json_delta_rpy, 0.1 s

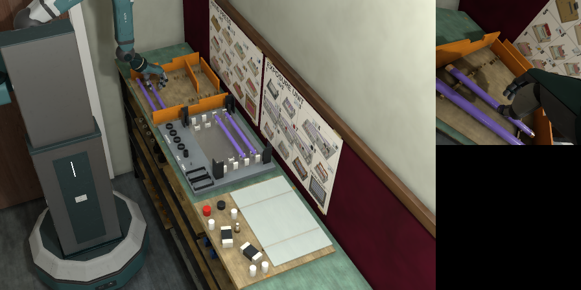R 71 -430 889, 0 0 -100, -1 -100 0, 23, tips 15 27 124, 21 66 126, 4 66 125. Base. Camera -1679 71 2225, 67 -30 -68, -41 -91 0

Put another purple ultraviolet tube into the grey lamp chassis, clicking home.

{"arm": {"position": {"x": 0.1, "y": 0.0, "z": -8.8}}}
